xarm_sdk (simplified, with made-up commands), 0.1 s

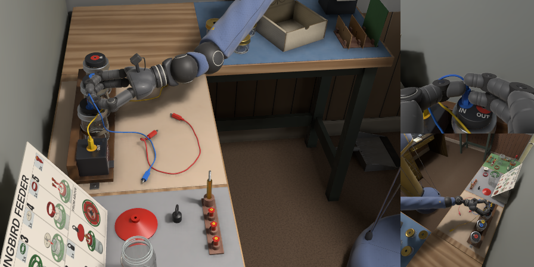R 1054 -481 171, 99 -9 -10, -9 -100 -2, 0, tips 0 -14 159, 15 4 160, -15 13 160. Camera 1262 559 953, -34 -67 -66, -89 45 1
arm.set_servo_cartesian([1054.1, -481.1, 171.2, -167.5, -84.3, -17.8])
arm.set_gripper_position(0)
arm.move_thumb(0.0, -13.9, 159.0)
arm.move_index(15.2, 4.0, 159.9)
arm.move_middle(-15.2, 12.9, 160.2)

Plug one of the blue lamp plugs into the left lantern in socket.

arm.set_servo_cartesian([1052.4, -481.1, 170.9, -168.9, -84.5, -16.4])
arm.set_gripper_position(15)
arm.move_thumb(0.0, -16.4, 157.5)
arm.move_index(15.2, 12.5, 159.3)
arm.move_middle(-15.2, 15.9, 159.2)
